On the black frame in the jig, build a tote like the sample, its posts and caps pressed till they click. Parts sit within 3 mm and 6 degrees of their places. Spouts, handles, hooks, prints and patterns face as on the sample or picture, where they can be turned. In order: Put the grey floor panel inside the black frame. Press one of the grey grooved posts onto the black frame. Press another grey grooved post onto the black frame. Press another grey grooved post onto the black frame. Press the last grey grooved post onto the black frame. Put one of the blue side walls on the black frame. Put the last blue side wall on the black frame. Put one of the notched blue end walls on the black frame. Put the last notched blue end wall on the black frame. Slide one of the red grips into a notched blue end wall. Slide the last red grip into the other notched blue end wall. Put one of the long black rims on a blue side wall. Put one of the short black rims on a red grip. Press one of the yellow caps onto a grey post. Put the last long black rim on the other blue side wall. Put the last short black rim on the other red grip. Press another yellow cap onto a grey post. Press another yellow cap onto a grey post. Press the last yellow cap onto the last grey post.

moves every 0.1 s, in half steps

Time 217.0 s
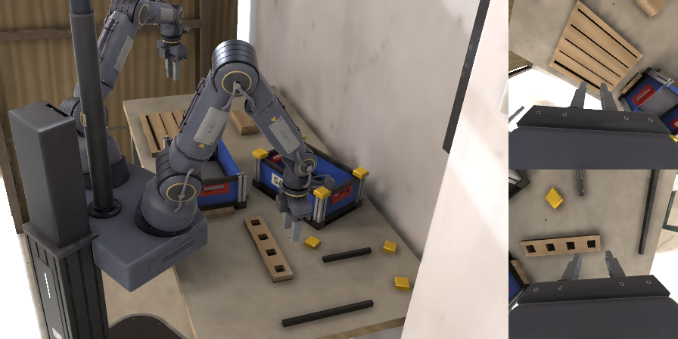C533 R536745543500600501533501406045e496620524 L433721733500600500575500433026e413637661

R518560412
R517560414
R516560409
R518560410
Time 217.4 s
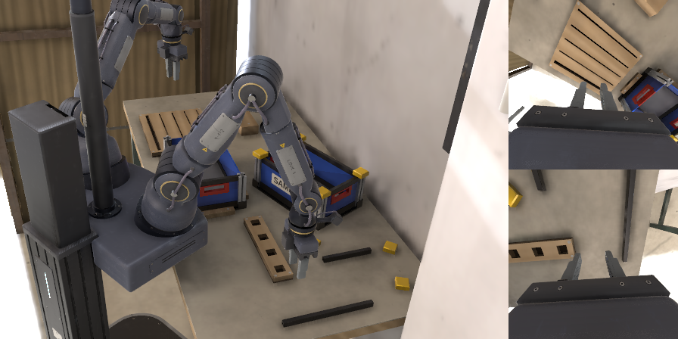C533 R539757526500600501533501406045e507627521 L433721733500600500575500433026e413637661

R518560412
R516556420
R513548427
R509534447
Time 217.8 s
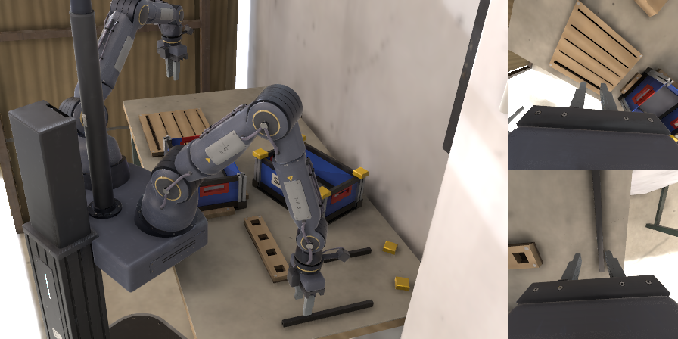C533 R543771506500600500533500406045e517637512 L433721733500600500575500433026e413637661

R504520468
R503508486
R499502496
hold
hold
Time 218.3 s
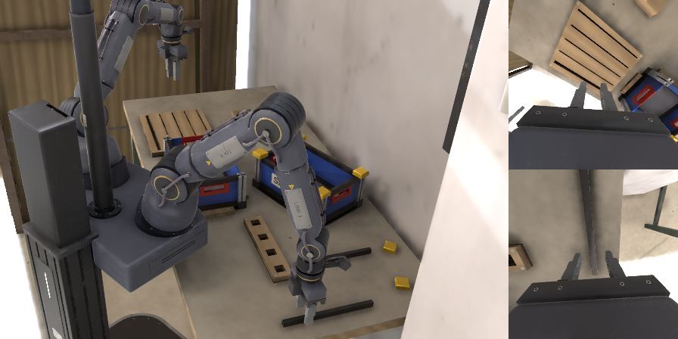C533 R544773504500600500533500406045e518640509 L433721733500600500575500433026e413637661

hold
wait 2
R498510500500498500500
R498524500
R498528500
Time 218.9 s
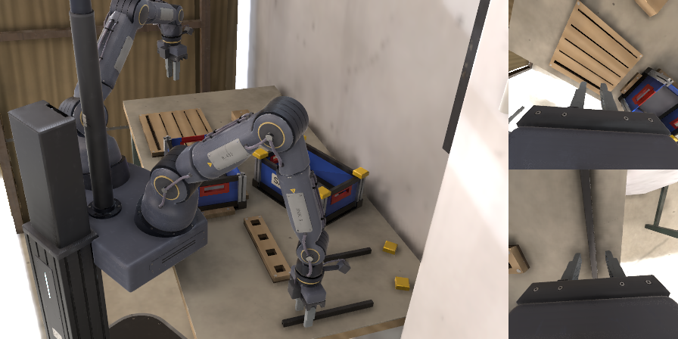C533 R544776504500600500534500406045e520642508 L433721733500600500575500433026e413637661

R498522502
R498512502
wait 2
R496498499500500500460
R498498500500500500460
R498498500500500500460
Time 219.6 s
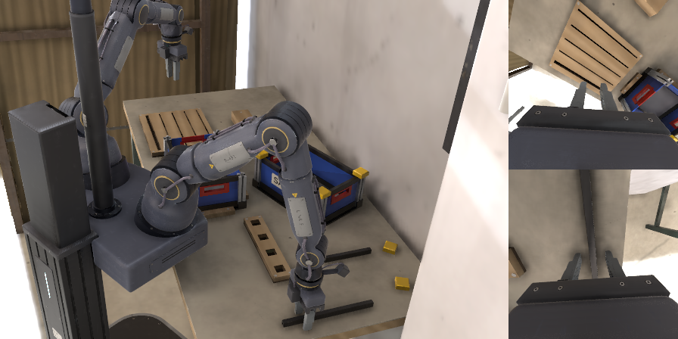C533 R544779504500600500534500406045e522645508 L433721733500600500575500433026e413637661

hold
hold
R498500500500500500468
hold
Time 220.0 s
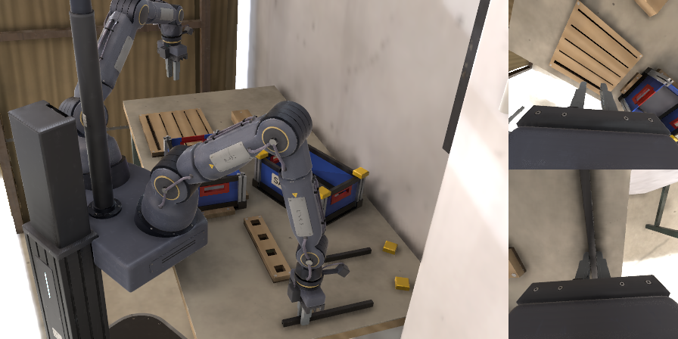C533 R544779504500600500534500406011e522645508 L433721733500600500575500433026e413637661

hold
R498496500
R498484500
R498464502
